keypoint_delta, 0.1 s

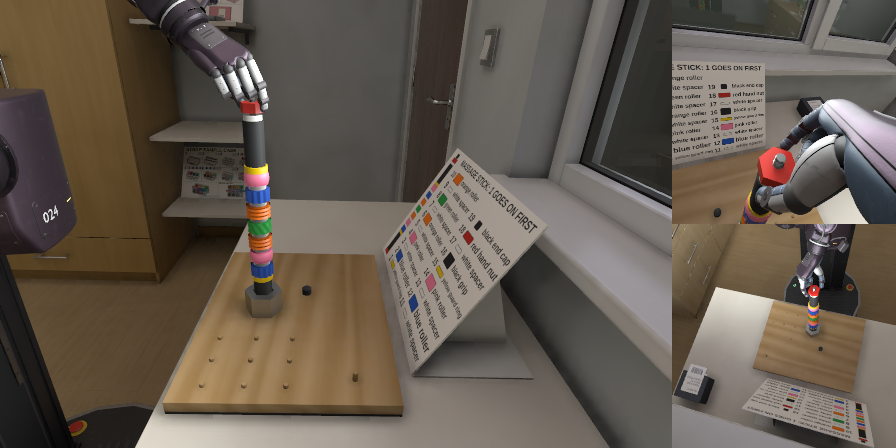R -123 82 606, 29 91 31, 74 0 -68, 26, tips 12 12 105, 12 66 105, 5 36 61, -8 34 53, -18 33 48. Base. Camera 472, 1 41 91, 100 -2 0

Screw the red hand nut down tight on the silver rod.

R521500489445500505474500538t500499500i500500500m500500500r500500501l501500501
